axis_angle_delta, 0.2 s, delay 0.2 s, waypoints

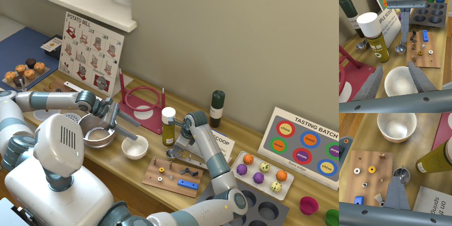R 585 -1 79, -8 33 -94, 97 25 0, 0. L 535 177 142, 40 -65 -64, -85 -53 0, 68. Base. Camera -191 -547 1317, 56 41 -72, 60 -80 1

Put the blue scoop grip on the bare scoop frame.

right position: -5.6 -9.2 -1.0; rotation: 0.85 0.30 0.43 9.1; gripper: 3.9
left position: 0.1 -0.2 0.0; rotation: 0.75 0.66 0.05 0.1
base: 0.0 0.0 0.0
